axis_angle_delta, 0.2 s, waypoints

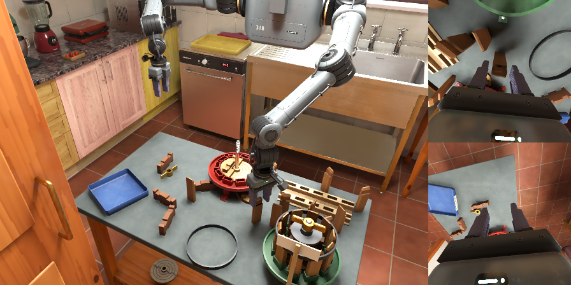R 329 -421 1101, 0 0 -100, -100 1 0, 48. L 574 157 920, 0 0 -100, 84 -55 0, 47. Base. Camera 1353 395 1731, -72 -39 -58, -47 88 0

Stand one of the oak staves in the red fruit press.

right position: 0.0 0.0 0.0
left position: 0.1 -0.1 -1.1; rotation: 0.03 -1.00 0.05 0.2
base: 0.0 0.0 0.0
